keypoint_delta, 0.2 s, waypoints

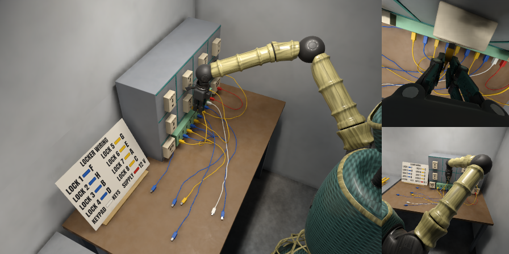R 41 1060 1205, -10 99 5, 45 0 89, 14. Base. Camera 1265, 0 71 71, 100 0 0

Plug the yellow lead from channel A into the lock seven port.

R498500501505499514493499489 B500500500
